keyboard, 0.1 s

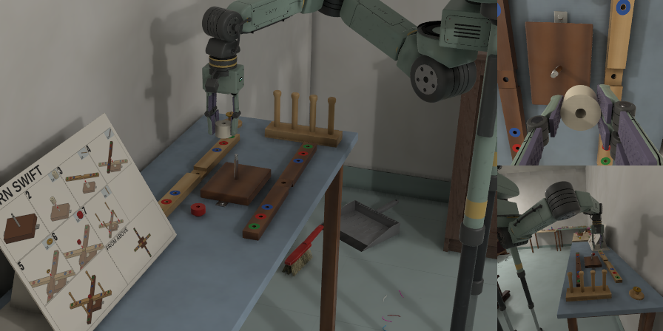R -63 753 1752, -1 100 0, -94 -1 33, 37. Base. Camera 898, 0 44 90, 100 1 0

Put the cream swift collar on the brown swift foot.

> d10 f3 s3 x37
